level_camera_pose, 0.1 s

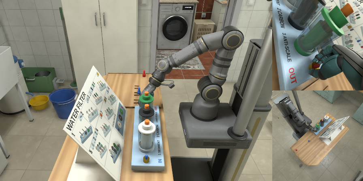R 50 632 832, -3 100 1, -84 -2 -54, 17, tips 13 25 105, 20 55 105, 5 55 105. Base. Camera 684, 0 55 84, 100 0 0
R512658458497600501416498446017t500500500i500500500m500500500 B500500500

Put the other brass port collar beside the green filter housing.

R512659458497600501416498446002t500509498i499495499m500495499
